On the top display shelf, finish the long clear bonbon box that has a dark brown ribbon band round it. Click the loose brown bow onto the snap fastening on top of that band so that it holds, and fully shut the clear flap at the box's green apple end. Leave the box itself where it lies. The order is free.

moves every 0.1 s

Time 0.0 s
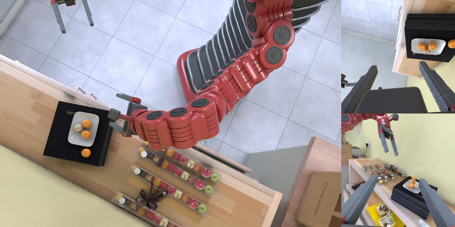C578 R426694362533507406406491466080e447683450 L458698295442573536475526407080e532670297

R502498501500500500495 L501499501500500500494
R504500496501500500500 L504499495498500501500
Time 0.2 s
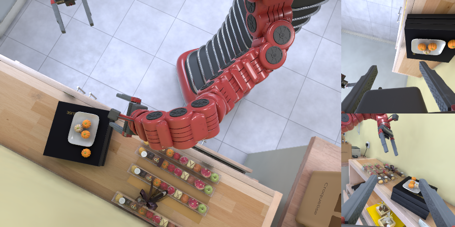C578 R426694362533507406406491466078e446683450 L458698295442573536475526407080e532670297

R506503487503501500486 L509500484496501503484
R510507474505503499500 L516502469493501505500
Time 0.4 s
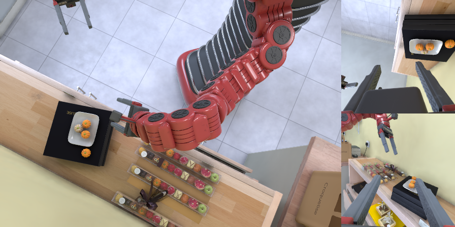C578 R426694359533509406406491466066e447683450 L459698292441573535474523406064e532670297

R513510461508505498490 L522504454491502508487e523505478
R516512451510506498500 L529506444489502509500e533503475
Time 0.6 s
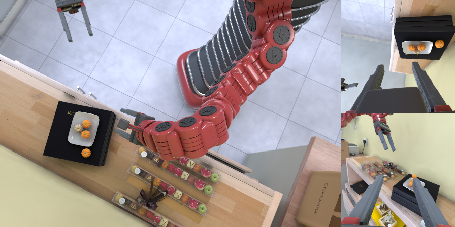C578 R429696353531512406405494468056e448682447 L462699285438572531472517406053e535672294

R518513446511507499490 L534506440487502509490e541497475
R519514445512507499500 L539506440486501509500e546493476
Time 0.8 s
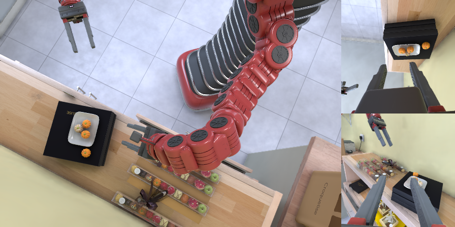C578 R431699343528518406404497471046e450679441 L468700274435571527470509405043e542671289

R519514445512508499489 L542505443485501508489e545494481
R519513445512508500500 L546505445485501508500e546496483
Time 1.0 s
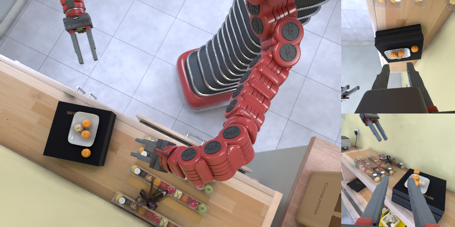C578 R435701334524524406403500475035e453675434 L475701264432570521469499405032e550670286

R519512444511509500490 L549505448484501507490e544499487
R521511444511509500500 L551506451484501507500e545500490
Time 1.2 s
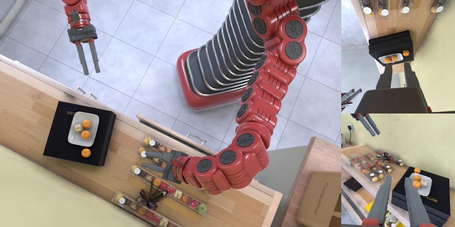C578 R438704324520530407402501479025e455672427 L483702256429569516469490406022e558670284

R522510444510509500489 L554505455484500506490e544502493
R522508444510509501500 L557504457484500505500e541507495
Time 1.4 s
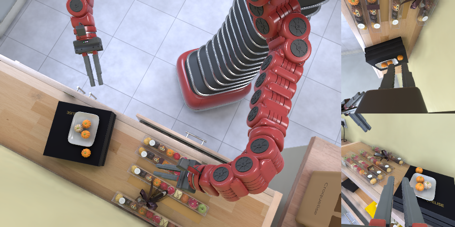C578 R441706315516536408401503483014e459669419 L492703248427567510469480407012e565670282

R522506445509509501493e525483448 L559504461484500504494e541506497
R523506445509509501500e527487447 L561505464484500503500e541506499
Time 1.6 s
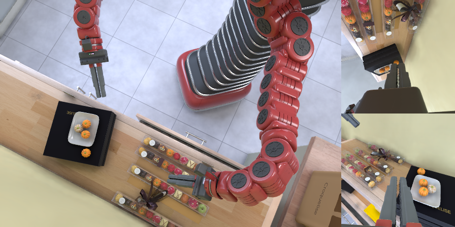C578 R444707308513540409401503487005e463666410 L499704242425566505469473409002e572672282

R523503445508510502495e529488445 L562505468484500503495e540511502
R525501445508510502500e531488444 L565505472484499502500e538516503
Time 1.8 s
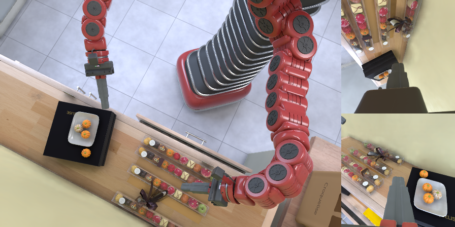C578 R448709299509544411400503492000e467664402 L510705237424565499470464412000e579673282

R526500445507510502500e533489443 L567504475484499502500
R525498447506510502500e535485442 L567503477484499501500
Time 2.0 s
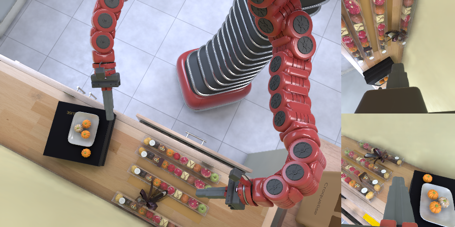C578 R453709287503549413400502498000e472662393 L523706231423564491471453416000e585676283

R526498449506509502500e537483440 L565504481484499500500
R523497456505508502500e536481446 L558504485486499499500
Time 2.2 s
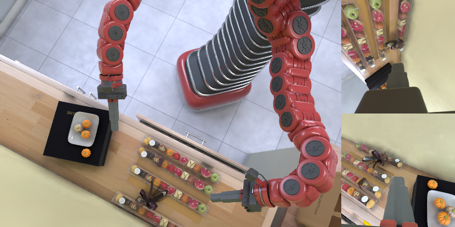C578 R456709281499551414400502502000e478660383 L532707228423563486472448420000e591680284

R520497466504506502500 L548502489489499499500
R514497479 L531501493493500499500
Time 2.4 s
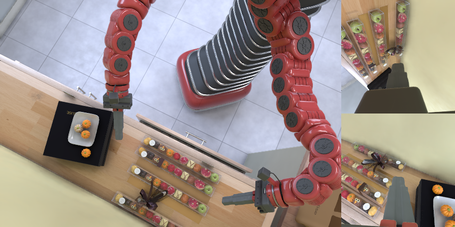C578 R460709273495554416400501506000e483657375 L542708226424562480472441424000e596682286

R507496490501503501500 L517500498496500500500
hold
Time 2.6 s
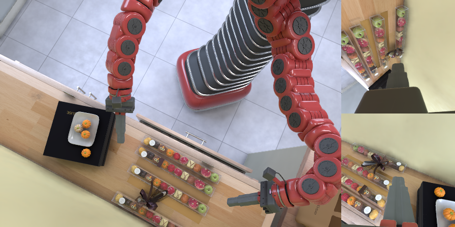C578 R461709271494554416400500507000e485656372 L545708225424561479472440425000e598683286

L501498502
hold
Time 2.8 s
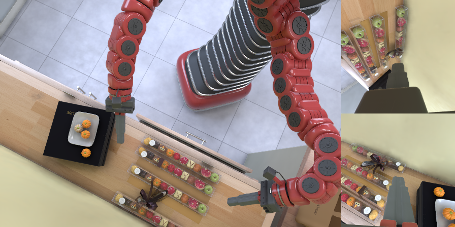C578 R461709271494555416400500508000e486656372 L545708225424561479472439426000e598683286

hold
hold
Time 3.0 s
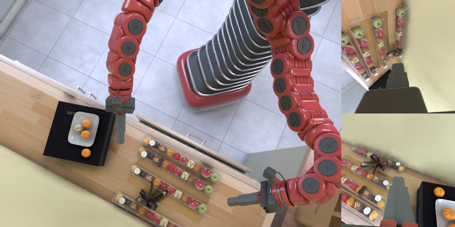C578 R461709271493555416400500508000e486655371 L545708225424561479472439426000e598683286

R502498502 L501498501
R502497503 L501497502
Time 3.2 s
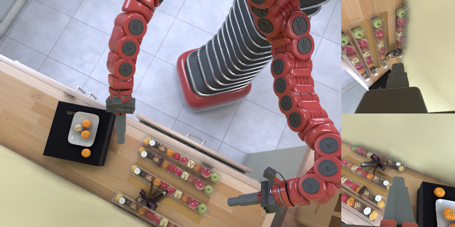C578 R461709271493555416400500508000e486655371 L545708225424561479472439426000e598683286

R502497505
R502497505 L501497503
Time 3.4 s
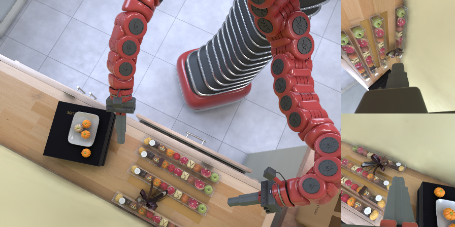C578 R461709271493554416400500508000e486655371 L545708225424561479472439426000e598683286

hold
hold
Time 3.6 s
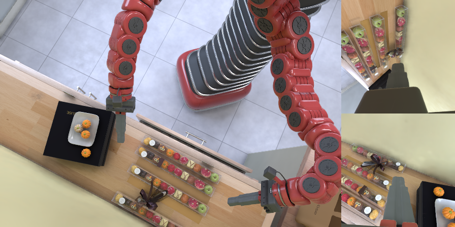C578 R461708271493554416400500508000e486654372 L545708225424561479472439426000e598683286

hold
R502499502
R502503502e500506499 L500502501e500502498
R502509502e500512499 L500509501e500509498
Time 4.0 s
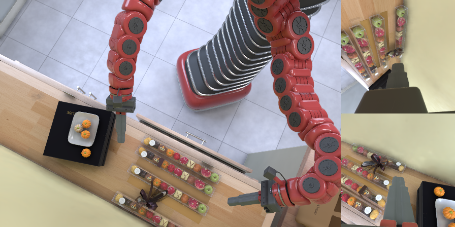C578 R461709271493555416400500508000e486655372 L545708225424561479472439426000e598683286

R501518502e500521499 L500518502e500517499
R501526502e500529498 L501527502e500525499
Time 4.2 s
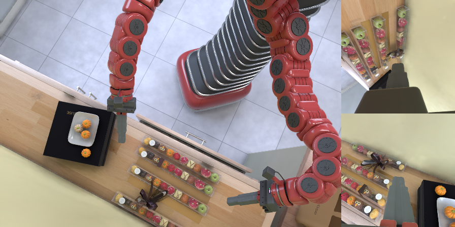C578 R461711271493555416400500508000e486658372 L545711225424561479472439426000e598685286

R501527502e500530499 L501527501e500526499
R502527502e500529499 L501527501e500527499
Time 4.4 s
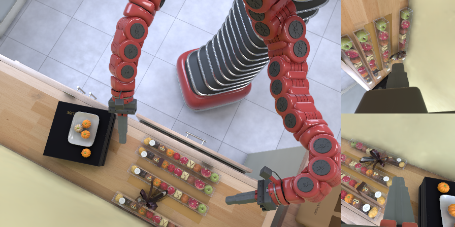C578 R461717271493555417400500508000e486663372 L545716225424561479472439426000e598690286

R501524502e500527499 L501525501e500525498
R501522502e500525498 L501523502e500524499
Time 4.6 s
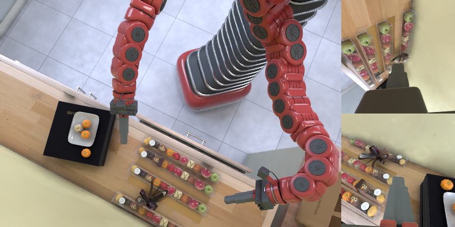C578 R461721271493555416400500508000e486667372 L545720225424561479472439426000e598695286

R501521502e500525498 L501522502e500522499
R501519502e500522498 L501519502e501520498
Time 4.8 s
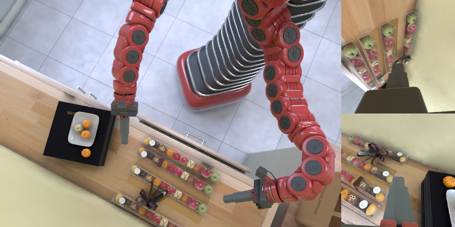C578 R461725271493555416400500508000e486671372 L545724225424561479472439426000e598699286

R501520502e500522499 L501519501e501520498
R501519502e500522499 L501519501e501521498
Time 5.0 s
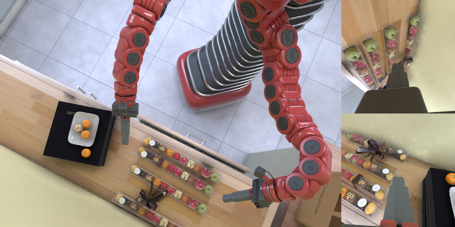C578 R461729271493555416400500508000e486674372 L545728225424561479472439426000e598702286

R502521502e501524499 L501521501e501522498
R502518502e501522499 L501519502e502520499
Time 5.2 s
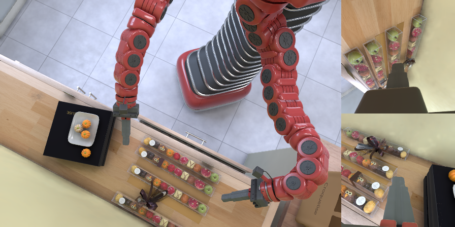C578 R461731271493554416400500508000e486678372 L545730225424561479472439426000e598706286

R501513502e501516499 L501513502e502515498
hold
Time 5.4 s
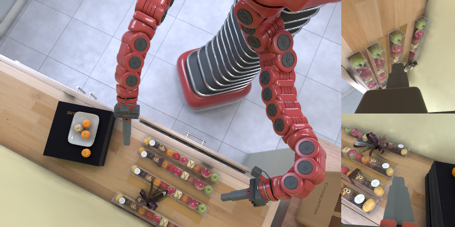C578 R461736271493555416400500508000e486681372 L545735225424561479472440425000e598709286

hold
hold
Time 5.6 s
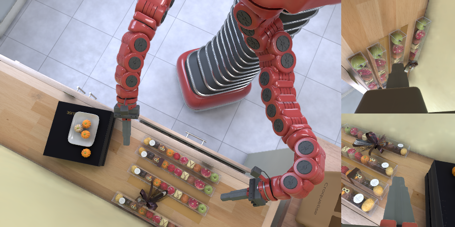C578 R461736271493554416400500508000e486682372 L545735225424561479472440425000e599710286

hold
R502506502 L500506501
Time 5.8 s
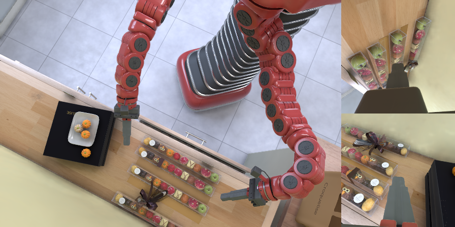C578 R461736271493554416400500508000e486682372 L545735225424561479472439426000e599710286

R502512501 L500514500
R503519501 L500522500
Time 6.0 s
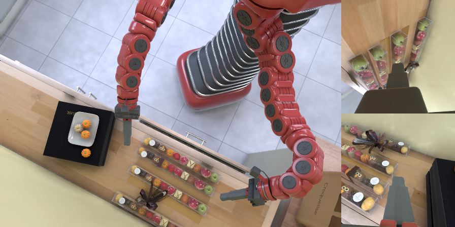C578 R462739271493555416400500508000e486683372 L545738225424561479472439426000e598711286

R503522500 L500526499
R502523501 L501527499
